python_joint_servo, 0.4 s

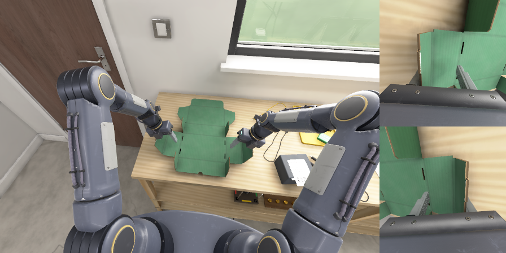R joints 12 50 4 93 -2 37 -7, 501 -179 43, 0 37 -93, -2 -93 -37, 60. L joints -1 52 -12 92 17 38 -22, 509 161 41, -1 -36 -93, -2 -93 36, 60. Torso joints 559. Base. Head 6 52. Camera 49 8 765, 61 7 -79, 11 -99 0
right.servo_j([0.215, 0.877, 0.065, 1.628, -0.041, 0.645, -0.118])
right.gripper.move(0.060)
left.servo_j([-0.011, 0.915, -0.204, 1.601, 0.301, 0.666, -0.376])
left.gripper.move(0.060)
torso.move(0.559)
base.move(0.000, 0.000, 0.000)
head.move(0.106, 0.910)

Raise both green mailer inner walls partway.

right.servo_j([0.310, 0.818, 0.200, 1.629, 0.065, 0.736, -0.195])
left.servo_j([0.061, 0.837, -0.097, 1.607, 0.372, 0.766, -0.432])
head.move(0.104, 0.910)
